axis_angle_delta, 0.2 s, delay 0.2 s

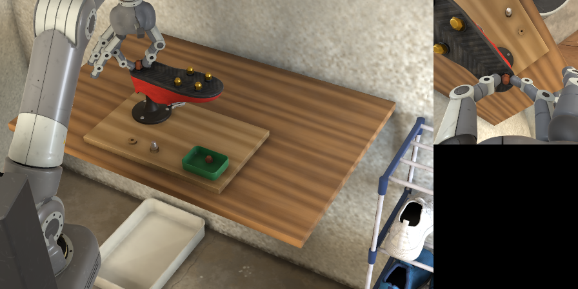R 674 -49 192, 0 0 -100, -43 90 0, 18, tips 0 -22 174, 30 115 164, 0 19 176, -30 115 164. Camera -823 -575 1211, 75 17 -64, 19 -98 -3

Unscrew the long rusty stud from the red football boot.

position: 0.1 0.0 0.0; rotation: 0.00 0.00 -1.00 46.8; gripper: 2.0; thumb: 0.0 -0.1 0.1; index: 0.0 0.4 -0.3; middle: 0.0 0.1 0.2; ring: 0.0 0.4 -0.3
